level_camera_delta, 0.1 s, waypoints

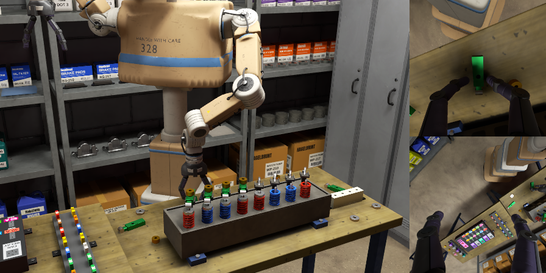R -541 220 1443, 0 100 0, 97 0 -25, 126, tips 0 -74 146, 0 74 147. L -35 749 1346, 1 100 0, 99 -1 13, 32, tips 0 25 146, 0 -24 147. Base. Camera 1582, 0 35 93, 100 0 0

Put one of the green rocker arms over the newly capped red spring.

R500500500500500500500 L500511501500501501501t500501500i500499500 B500500499
